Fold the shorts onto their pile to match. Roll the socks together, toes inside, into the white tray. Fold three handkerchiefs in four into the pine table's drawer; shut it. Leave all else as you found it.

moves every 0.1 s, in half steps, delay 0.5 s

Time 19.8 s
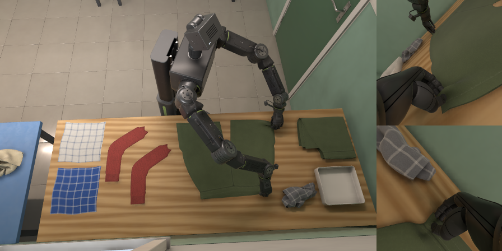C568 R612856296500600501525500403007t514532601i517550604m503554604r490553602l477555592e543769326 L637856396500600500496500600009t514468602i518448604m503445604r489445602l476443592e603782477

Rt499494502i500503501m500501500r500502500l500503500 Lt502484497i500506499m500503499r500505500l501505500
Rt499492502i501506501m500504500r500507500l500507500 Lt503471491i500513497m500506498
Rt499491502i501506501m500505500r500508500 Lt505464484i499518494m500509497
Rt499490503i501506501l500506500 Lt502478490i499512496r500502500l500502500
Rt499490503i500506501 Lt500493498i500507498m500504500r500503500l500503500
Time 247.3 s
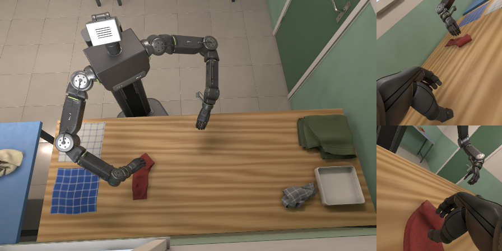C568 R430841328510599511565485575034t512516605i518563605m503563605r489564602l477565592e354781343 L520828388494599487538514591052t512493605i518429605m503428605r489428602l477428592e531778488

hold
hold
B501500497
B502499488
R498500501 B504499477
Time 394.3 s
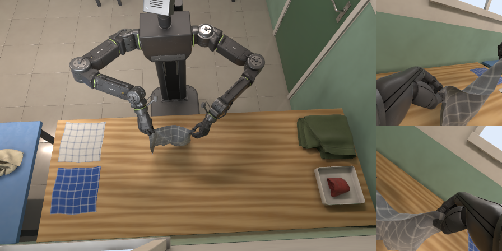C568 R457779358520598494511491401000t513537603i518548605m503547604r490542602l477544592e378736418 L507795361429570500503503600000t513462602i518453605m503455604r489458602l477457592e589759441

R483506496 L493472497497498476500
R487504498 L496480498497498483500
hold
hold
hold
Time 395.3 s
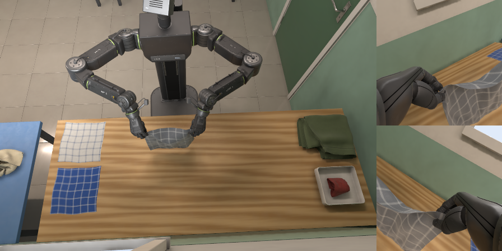C568 R450782355527596495510492401000t513537603i518548605m503547604r490542602l477544592e371740422 L506782357462592493501508600000t513461602i518453605m503455604r489458602l477457592e581746433

hold
hold
R501498502
hold
hold
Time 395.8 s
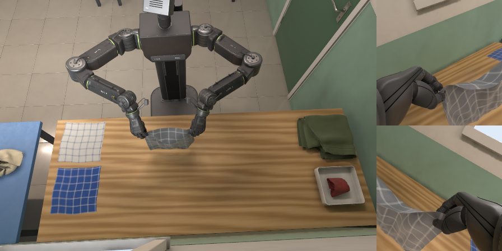C568 R450782355526596495510492401000t513537603i518548605m503547604r490542602l477544592e371740422 L506782357462592493501508600000t513461602i518453605m503455604r489458602l477457592e581746433

hold
hold
R493502488496504498500 L505502490496496493500
R485506476493506497500 L508506479493494485500
R484512474492508498500 L509510476491492482500
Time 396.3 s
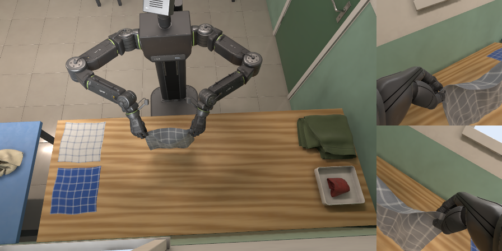C568 R450782355526596495510492401000t513537603i518548605m503547604r490542602l477544592e371740421 L506782357462592493501508600000t513461602i518453605m503455604r489458602l477457592e581746433

R486518485493508500500 L507516484493492481500
R492528510495504503500 L502526508495494484500
R496534531497502507500 L500534531496498486500
R499542548498500508500 L500542549498500489500
R500546557498500508500 L500546557499500491500
R500548557501500506500 L500546557503500493500e515512512
R499544552505500504500 L499546552505500497500e511512510
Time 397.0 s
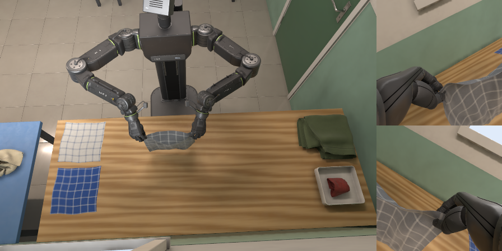C568 R448784351527596490506488401000t513537603i518548605m503547604r490542602l477544592e371742421 L507784353471595488498512599000t513461602i518453605m503455604r489458602l477457592e579746430

R498544550508498502500 L498544550508502498500
R497544549508498502500 L497544549509502499500
R500544549507498500500 L497544549509502499500
R500544549507498500500 L500544549509502499500
R500542549509498499500 L499542548507502500500
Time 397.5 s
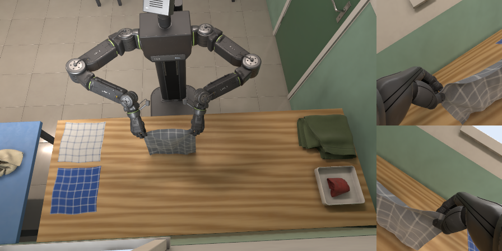C568 R447792359522597488506486401000t513537603i518548605m503547604r490542602l477544592e368746423 L507793362479597486498514599000t513461602i518453605m503455604r489458602l477457592e581749432

R499542548510498501500e494512506 L499542548507502500500
R499542548510498501500e498510504 L499542548510502501500
R499542548511498503500 L499542548512502500500
R499542548514496501500 L499542548514504501500e503510505
R497544549517496501500 L497544549516504499500e502510503
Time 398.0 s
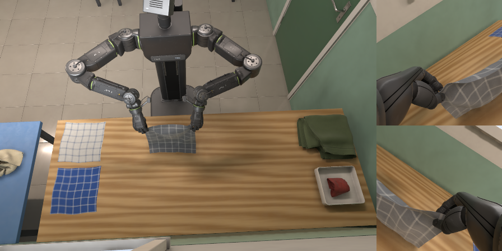C568 R446803370522597494508492401000t513537603i518548605m503547604r490542602l477544592e365751426 L507803373480598493500507600000t513461602i518453605m503455604r489458602l477457592e584753435

R498546550517496501500 L498546550519504500500e502510503
R498546550518496503500 L498546550519504500500e502514503
R499542548517496501500 L501544547518504498500e501512502
R500538542517496501500 L500538542516504499500
R499532536514498501500 L499532536513504499500
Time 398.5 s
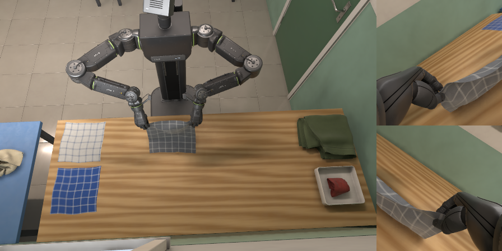C568 R446811379521598501509499400000t513537603i518548605m503547604r490542602l477544592e364752427 L507811382479598499501501600000t513461602i518453605m503455604r489458602l477457592e585756436

R499524529511498503500 L499524529512502500500
R500514519 L498516520
R500506512503498501500
R500502504
hold
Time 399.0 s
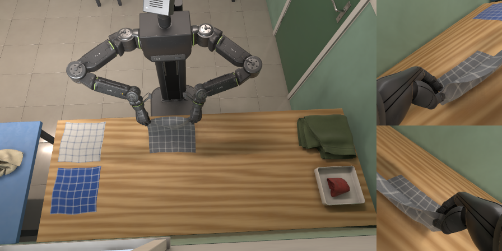C568 R446821390520597514512512401000t513537603i518548605m503547604r490542602l477544592e364755427 L506821392480597512504488599000t513461602i518453605m503455604r489458602l477457592e585759437

hold
hold
R500500493505500497500 L504500491505502504500
R499502484512498493500 L506500480511504507500
R499502472517496489500 L511502468516504511500
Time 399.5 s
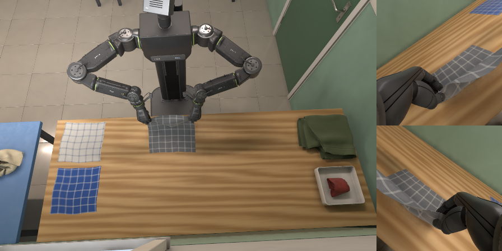C568 R445824393519596519513517402000t513537603i518548605m503547604r490542602l477544592e364756427 L506824396480596518505483598000t513461602i518453605m503455604r489458602l477457592e585760437

R500504465520494487500 L511502460518504515500
R499504461521494489500 L510504456520506513500
R501504460523494491500 L508506455522506510500
R502508457523494495500 L507510454522506505500
R502514454523494500500 L504514453523506502500
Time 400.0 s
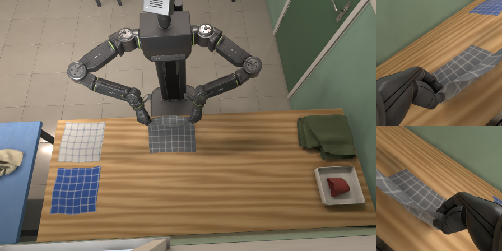C568 R445825392521595523514521403000t513537603i518548605m503547604r490542602l477544592e364756427 L506825394478595522506479598000t513461602i518453605m503455604r489458602l477457592e585760437

R503518451524492501500 L504518453523508500500
R503522451523492502500 L502522454523508500500e452512457
R502524454522492501500 L502524454523508500500e451512459
R502526457520494502500 L502526457522508501500
R501528460520494502500 L501528460521506499500
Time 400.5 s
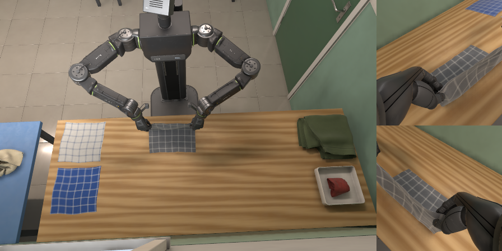C568 R446826384525588540520536409000t513537603i518548605m503547604r490542602l477544592e366756424 L508826385472588538512465593000t513461602i518453605m503455604r489458602l477457592e583759435

R502530461519494505500 L500528462520506497500
R503532463519494505500 L501532464518506496500
R504534465520494506500 L500536465520506495500
R503536467519494505500 L499536468518506496500
R503534470518494506500 L498534471518506496500
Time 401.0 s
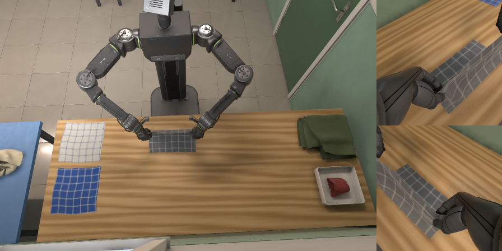C568 R446832373521579557524552418000t513537603i518548605m503547604r490542602l477544592e378760415 L509832374475579556518447583000t513461602i518453605m503454604r489458602l477457592e572763425

R501530476515494505500 L500530477514506496500
R501524483512496504500 L500524481512504497500
hold
R502506499
R501500502
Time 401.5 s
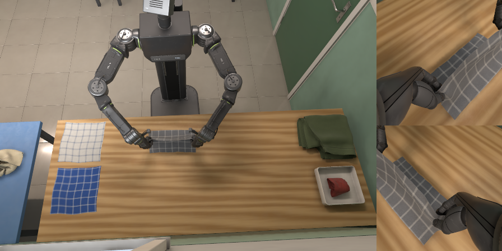C568 R447838366516571569526564428000t513537603i518548605m503547604r490542602l477544592e388765410 L509838367479571567520436574000t513461602i518453605m503454604r489458602l477457592e561768419

hold
hold
hold
R500504500497500502500 L500504500498500497500
R501508497496500505500 L500510496497500495500
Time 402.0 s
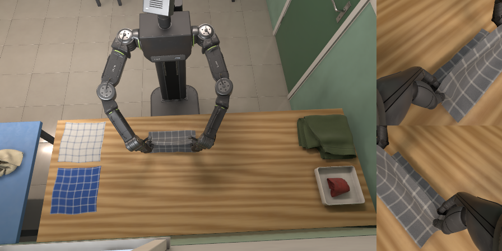C568 R447842363513566574526569433000t513537603i518548605m503547604r490542602l477544592e398770407 L509842364481566572521431569000t513461602i518453605m503454604r489458602l477457592e550773415

R501514494495500508500 L500516493495500491500
R501518490494502509500 L501518490492498491500
R501522490492502510500 L500520488492498491500
R503524489490502511500e526502493 L500522488491498489500
R501522490490502511500 L498524489491498489500
R502522492490502511500 L499524491491498489500
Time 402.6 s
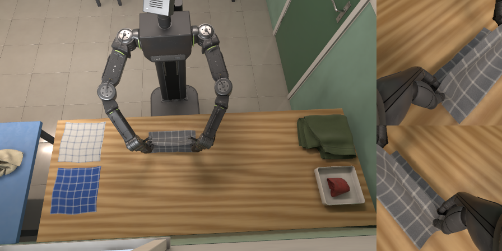C568 R447843362511568572525569432000t513537603i518548605m503547604r490542602l477544592e399770407 L509844363483568571519431570000t513461602i518453605m503454604r489458602l477457592e548773415

R502522492490502511500 L499522491490498487500
R501522494487502510500 L500522493488498488500
R501520494487500510500 L499520494489500490500
R502516496489500509500 L501516497490500492500
R502510499 L500510500
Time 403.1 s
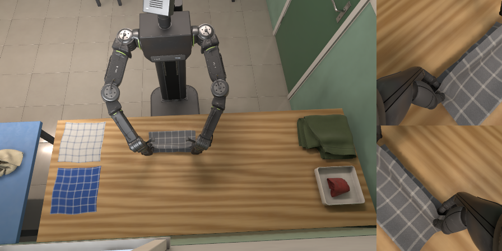C568 R447849359507573568519566427000t513537603i518548605m503547604r490542602l477544592e403771406 L509849360487573567513434574000t513461602i518453605m503454604r489458602l477457592e544775414

R500504500 L501504502
hold
hold
hold
hold
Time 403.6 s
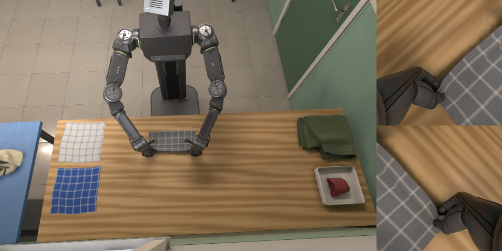C568 R447853357503578563514562423000t513537603i518548605m503547604r490542602l477544592e405771405 L509853358492578562508438578000t513461602i518453605m503454604r489458602l477457592e542776414

hold
L500498504
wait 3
R500500500491502501500t501509496r500501500l500501500 L501498502492498498500t501494498i499507498l500499500
R501500497481502500500t501502499i500496499m501500500r500504500l500504500 L500498500482498497500t501500500i499502499m500499500r500496500l500496500e523484500
R500500496472504501500t500494501i500501500m500502501r500507500l500506500 L501500497472496496500t500508502i500498500m500496501r500493500l500493500
R502500496468504501500t500492501i500502500m500503501r500507500l500506500 L500500496467496497500t500510502i500497500m500495501r500492500
R501502494465502500500t500488502i500506500m500505501r500508500l500507500 L500500496466496498500t500514502i500494500m500492501r500492500l500494500
R503500493465502500500t500494501i500503500m500502500r500503500l500504500 L499500494466498498500t500507501i500496500m500497500r500496500l500495500
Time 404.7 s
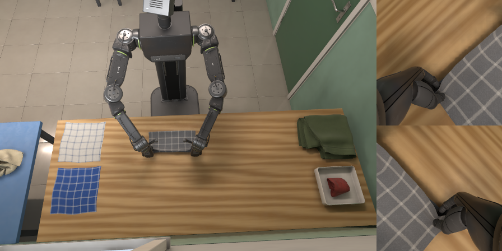C568 R447853357502578562514561422000t513537603i518548605m503547604r490542602l477544592e405772405 L509854358493578562508439579000t513461602i518453605m503454604r489458602l477457592e542776414

R501500494469502500500t500493500i500506500m500506500r500506500l500507500 L500498496468498498500t500507500i500494500m500495500r500494500l500493500
R502498496473502498500t500498500i500502500m500503500r500502500l500503500 L500498496474498500500t500502500i500497500r500497500l500495500
R500496496477502498500t500493500i500507500m500507500r500507500l500507500e489486502 L501498494477498500500t500506500i500494500m500494500r500494500l500493500
R501496497477502498500t500498500i500502500m500503500r500502500l500502500 L500498496479498501500t500503500i500497500m500497500r500497500l500497500
R501496494480502498500t500493500i500507500m500507500r500507500l500507500 L500496496479498501500t500507500i500492500m500493500r500494500l500494500
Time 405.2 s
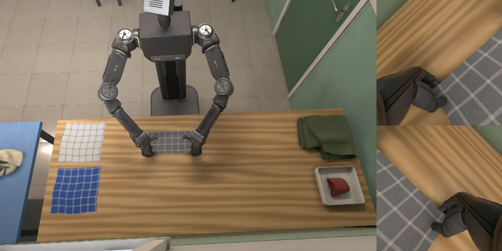C568 R447854355503590544512544411010t513528604i518551605m504551605r490551602l477552592e400768406 L510854356494590544504456590011t513472604i518449605m503448605r489449602l477449592e550771415

R502496496480502498500t500498500i500502500m500502500r500502500l500502500 L500496496479498501500t500503500i500497500m500497500r500498500l500498500e508492502
R501496497480500498500t500493500i500507500m500507500r500507500l500507500 L501496497479500501500t500507500i500494500m500494500r500494500l500493500
R500494500481500500500t500498500i500502500m500501500r500502500l500501500 L499494498481500500500t500503500i500498500m500498500r500497500l500497500
R500486500482500502500t500495500i500505500m500505500r500505500l500505500 L500486500483500499500t500505500i500496500m500496500r500495500l500495500
R502476499485502502500t500498500i500501500m500501500r500501500l500501500 L499474498483500496500
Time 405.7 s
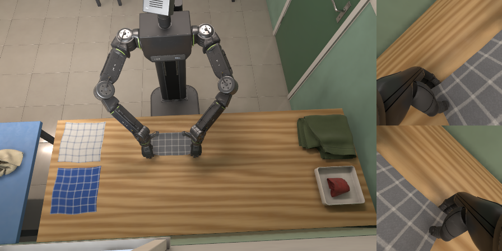C568 R447854353504596527510526404022t513522604i518557605m503557605r490557602l477559592e396765407 L509854354494596526503474596023t513478604i518443605m503443605r489442602l476441592e555769416

R502462499486502504500t500496500i500504500m500504500r500504500l500504500e494482499 L500460500485500495500t500503500i500497500m500497500r500497500l501497500
R502450499486500504500t500498500i500502500m500502500r500502500l500502500e491472501 L497450499487500494500t500502500m500497500r500498500e510472501
R500442500485500507500t500497500i500503500m500503500r500503500l500503500 L500444500487498494500t500502500i500498500r500498500l500498500e509470499
R500442500487500506500 L500442500487498494500t500502500i500498500m500498500r500498500e510468501
R498450501489500505500t500497500i500502500m500502500r500502500l500502500 L499450503490500495500e507474500
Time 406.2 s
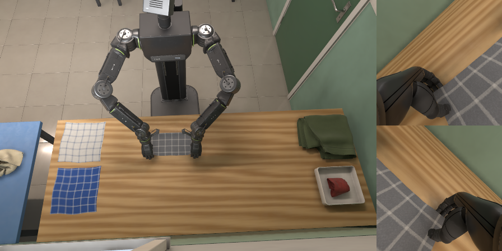C568 R447853351505599513510513401034t512516604i518563605m503563605r490564602l477565592e393764407 L509853352494599513502487599036t512485604i518436605m503437605r489436602l476434592e557767417

R501458502492500502500t500498500 L501458502492500495500
R501474502 L501474502
R501486502498500501500
hold
hold
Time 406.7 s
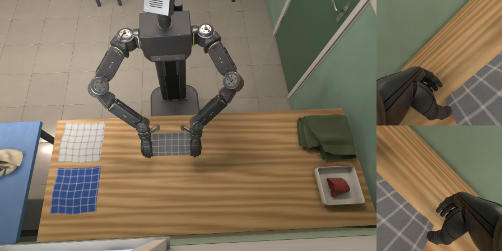C568 R447842350501600502509502400042t512512604i518567605m503567605r489567602l477569592e390758408 L509842352499600502501498600043t512488604i518433605m503433605r489432602l477431592e561761418

L499498503
hold
B500498500
B500493500
B501486500
B502479499
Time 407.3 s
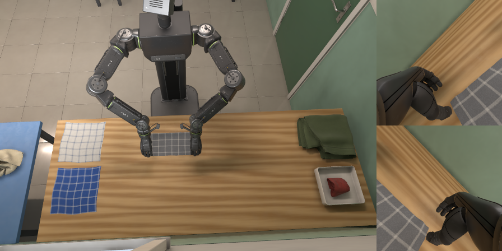C568 R448838350500600500509500400044t512511605i518567605m503567605r489568602l476570592e389756408 L510839351500600500501500600043t512489604i518433605m503433605r489432602l477431592e562759418

B502471499
B502464499
B503457499
B503451498
B503446498
B503442498
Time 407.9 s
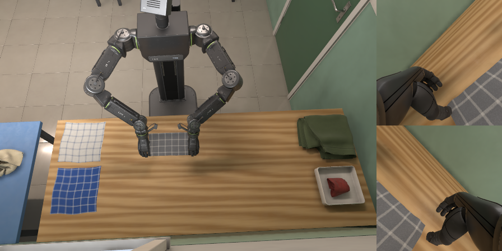C568 R443838350500600500509500400044t512511605i518567605m503567605r489568602l476570592e384756408 L505838351500600500501500600043t512489604i518433605m503433605r489432602l477431592e556759417

B504438498
B504434498
B504431498
B505430498
B505429498
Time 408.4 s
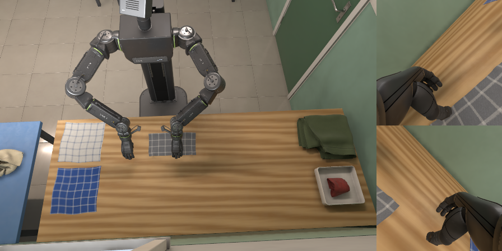C568 R418838347500600500509500400044t512511605i518567605m503567605r489568602l476570592e360756405 L480839347500600500502500600043t512489604i518433605m503433605r489432602l477431592e533759414

B504429498
B504430498
B504432498
B504434498
B504437498
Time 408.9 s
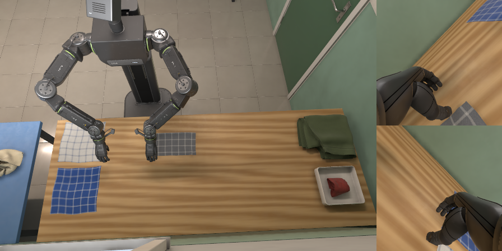C568 R382838342500600500508500400044t512511605i518567605m503567605r489568602l476570592e325756402 L444838343500600500502500600043t512489604i518433605m503433605r489432602l477431592e497759409

B504441499
B504446499
B503451499
B503457498
B502463499
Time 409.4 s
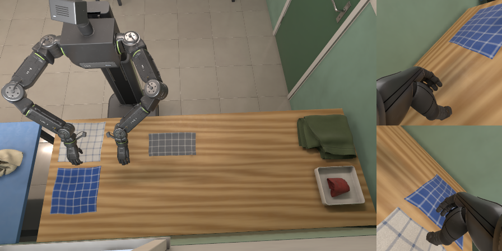C568 R341838338500600500507500400044t512511605i518567605m503567605r489568602l476570592e281756397 L403838338500600500503500600043t512489604i518433605m503433605r489432602l477431592e453759403

B502470499
B501478499
B501486499
B500493500
hold
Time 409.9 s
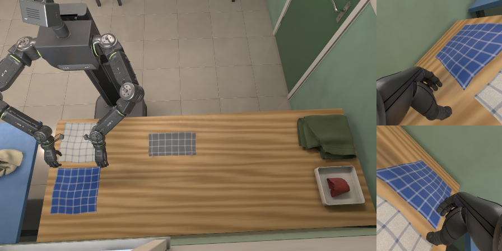C568 R315839335501600500507500400044t512511605i518567605m503567605r489568602l476570592e259756395 L377839335500600500504500600043t512489604i518433605m503433605r489432602l477431592e432759400

hold
hold
hold
R503502520 L495500519
R507504538499500498500t500501500 L493504537498500501500
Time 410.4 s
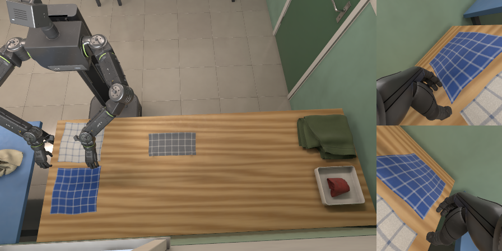C568 R305838334500600500506500400044t512511605i518567605m503567605r489568602l476570592e248756394 L367838334500600500504500600043t512489604i518433605m503433605r489432602l477431592e421759399

R512506558 L489506558
R514508569497500499500t500502500i500499500r500499500l500499500 L487508571497502502500i500501500m500501500r500501500
R518510578496498498500t501500500m500499500e485512509 L486510579e522510512
R518512583t500501500m500499500 L484512585498502504500t500499500m500500501e523512514
R519514584498498497500 L484514585498502504500m500500501e517518513
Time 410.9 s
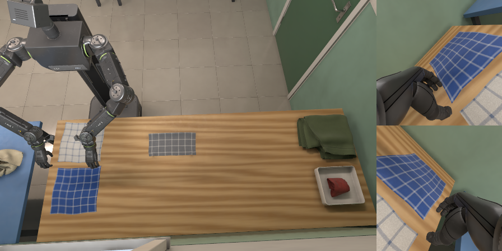C568 R305839335500600500506500400044t512511605i518567605m503567605r489568602l476570592e248756395 L367839334500600500504500600043t512489604i518433605m503433605r489432602l477431592e421759399

R518518583498500497500t500501500 L483516583498502504500l500501500e515522512
R515522578498500497500 L486520579498502504500e512526512
R515528573498500497500 L487528574498502504500e509530511
R513544567 L487544567e500538507
R513556560499500498500 L490558560500502500500
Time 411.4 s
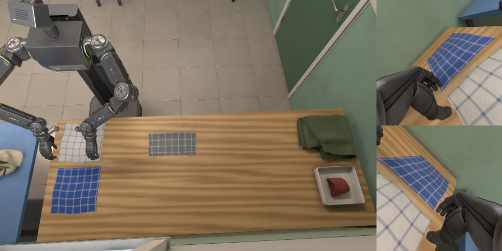C568 R308840349502600498507498400042t513512605i518567605m503567605r489567602l476569592e244759397 L364841349499600498505502600043t512489604i518433605m503433605r489433602l477431592e426761402

R510556543t500499500 L491556543500502500500
R504544526 L496544524
R502530511 L497530511
R500520504 L499520506
R501514502 L499514503
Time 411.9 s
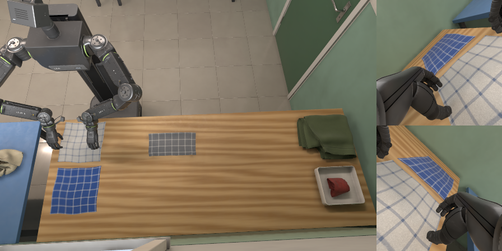C568 R312847366504600496507496400041t513513605i518567605m503567605r489567602l476569592e243767398 L360847366496600496506504600042t512488604i518433605m503433606r489433602l477432592e429769405

R501510502 L501510502
hold
Rt501500500
hold
Lt501501501
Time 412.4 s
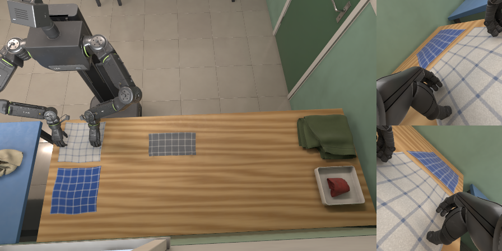C568 R312855370504600496507496400042t512512604i518567605m503567605r489567602l476569592e245772399 L359855370496600496507504600042t512488604i518433605m503433606r489433602l477432592e428774405

hold
hold
Rt501502500i500499500r500495500l500496500 Lt501498500i500501500m500502499r500505500l500504500
R498506501t501507500i500496500m500498500r500494500l500494500 Lt501492499i500504500m500503499r500506500l500506500
Rt501500500i500499500m500499500r500497500l500497500 Lt501500500i500501500m500501499r500503500l500502500
Rt501505500i500498500m500498500r500497500l500497500 Lt501495500i500502500m500501500r500503500l500503500
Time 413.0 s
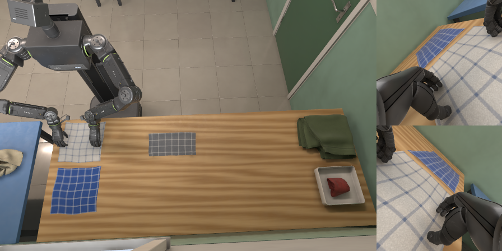C568 R313856370504600497507496400041t512513604i518567605m503567605r489567602l476569592e245772399 L359855370496600496507504600042t512488604i518433605m503433606r489433602l477432592e427774405

R499506498t501501500i500499500m500498500r500501500l500501500 Lt500499500i500501500m500502500r500499500l500499500
Rt501504500i500497500m500499500r500497500l500497500 Lt500497500i500502500m500501500r500503500l500503499
Rt501510499i500495499m500498499 Lt501490499i500505500m500502500
Rt501501501i500499500m500499500r500501500l500501500 Lt500499500i500501500r500499500l500498500
Rt501501500i500499500r500498500l501498500 Lt500499500i500501500r500502500l500501500
Rt501504500i500498500m500498500r500497500l501497500 Lt500495500i500503500m500502500r500503500l500503500
Rt501500500i499500500m500500501r500499500l500499499 Lt500500501i500501500m500500501r500502500l501502500
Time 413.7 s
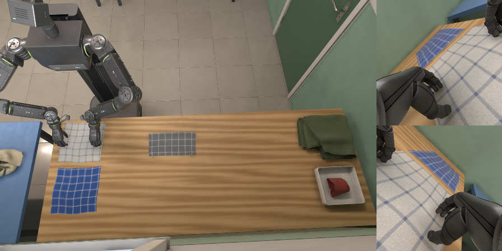C568 R313856370504600497507496400037t512514604i518564605m503564605r489562602l476564592e245772399 L359856370496600497507504600037t512486604i518436605m503436605r489438602l476437592e427774405

Rt501506500i500497500m500499500r500498500l500498500 Lt501494500i500504500m500501500r500503500l500503500
Rt500500501i500499500m500498500r500501500l500502500 Lt500499501i500500501m500502500r500498500l500499500
Rt500502500i500499500m500499499r500498500l500498500 Lt500496500i500502500r500503500l500504500
Rt501508499i500497499m500497499r500497500l500497500 Lt500499500i500499500r500498500l500498500
Rt501514497i500494499m500496499l500496500
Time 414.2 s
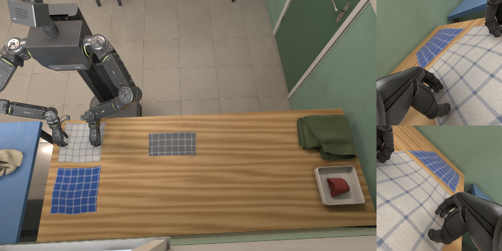C568 R313856370504600497507496400031t512517604i518560605m503562605r490558602l477560592e245772399 L359856370496600496507504600030t512482604i518441605m503438605r489442602l477440592e427774405

Rt500500501i500501501m500499501r500501500l500500499 Lt500499500i500502500r500501500l500501500
Rt500501501i500500501m500500501r500498500l500498500 Lt500494499i500505499m500501500r500505500l500505500
Rt500495502i500502501m500500501r500502500l500502500 L502506499t500500501i500501500m501500500r500502500l500502500
Rt500499500i500497499r500497500l500498500 Lt501494499i500502499m500502499r500504500l500503500
Rt500504499i500495498m500498499r500496500l500496500 Lt500500501i500498500m500502500r500497500l500497500
Ri500495499 Lt500497500i500502500m500501500r500502500l500502500
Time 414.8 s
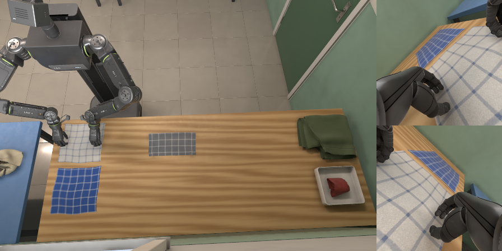C568 R312856370504600496507496400018t513526603i518555605m504558604r490556602l477557592e245773399 L359856370496600496507504600028t513482604i518441605m503440605r489441602l477439592e427774405

Rt501508498i500495499m500497499 Lt501493499i500504500m500501500r500502500l500502500
Rt501508498i500496500m500497500 Lt500500501i500499500m500499500r501500500l501500500
Rt501508498i500496499m500497500 Lt500495499i500501500m500501500r500503500l501503500
Rt500504499r500499500l500499500 Lt500501501i500498501r500497500l500498500
Rt500503499i500497499m500498500r500498500l500498500 Lt500499500i500500501m500499500r500502500l500502500
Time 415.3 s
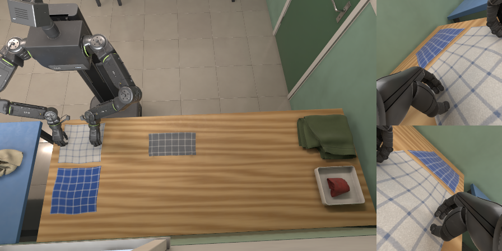C568 R312856370504600496507496400016t513527603i517554604m504558605r489554602l477555592e245773399 L359856370496600496507504600024t513479604i518444605m503442605r489444602l476442592e427774405

Rt499489504i500506502m500500502r500503500l500503500 Lt500495499i500503499m500501500r500502500l500502500
Lt500501500i500502499r500501500l500501500
Lt500496499i500504499r500503500l500503500
Rt499492502m500501502 Lt501492498i500505499m500502499
Rt499491502 Lt501488497i500507498m500503499
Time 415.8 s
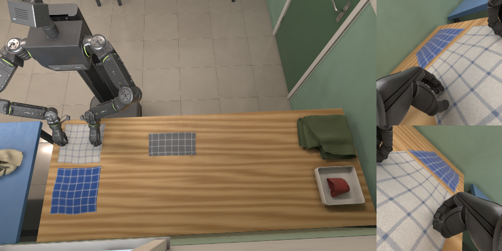C568 R312856370504600496507495400003t514536601i517548603m504554604r490552602l477553592e245773399 L359856370496600496507504600020t513476604i518445605m504443605r489446602l477444592e427774405

Rt499494502i500498500m500500501r500498500l500499500
Lt500493498r500501500l500501500
Rt499494502 Lt500496499i500502500m500502500
Rl500499500 Lm500502500r500502500l500501500
Rt499499500i500499500m500499500r500496500l500495500 Ll500501500
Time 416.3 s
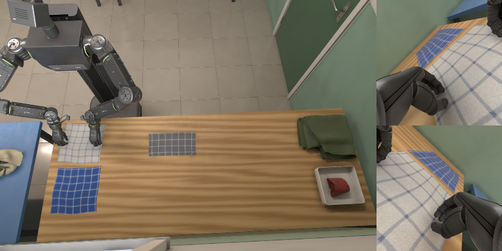C568 R312856370504600496507495400011t513530603i517554605m504553605r489555602l477556592e245773399 L359856370496600496507504600012t513472603i518450604m504444604r490449603l477447592e427774406

Rt500505498i500496499m500497499r500494500l500493500 Lt500497499i499503499m500502500r500502500l500502500
Rt501511496i500493498m500496498r500494500 Lt499509504i500495502m500501502r500498500l500498500
Rt501512496i500493498 Lm500501502
Lt499507503i500496502m500497502r500499500l500499500
Rt499490503i500504501m500503502r500504500l500504500 Lt500497499i500502499m500499500r500503500l500504500
